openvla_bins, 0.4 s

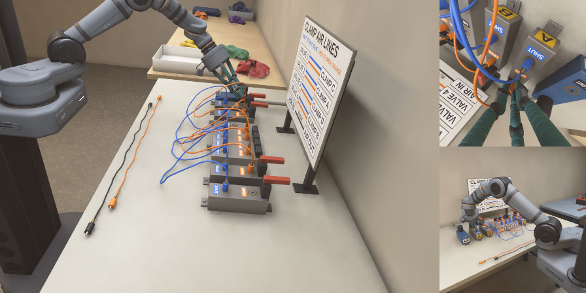R 82 -209 1157, 58 78 22, -74 39 55, 17. Base. Camera 1362, 10 -83 -54

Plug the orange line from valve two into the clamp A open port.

127 136 133 131 130 126 0 128 128 128
